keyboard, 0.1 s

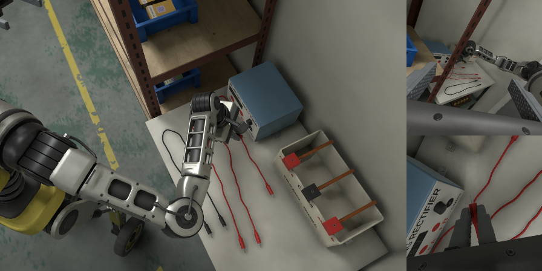R 91 922 385, 46 89 -3, -33 14 -93, 11. L -466 632 598, 92 7 -38, -34 -32 -89, 110. Base. Camera 1027, -1 92 38, 100 1 0

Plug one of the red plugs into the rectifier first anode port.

R> a8 f2 w14 q4 x11
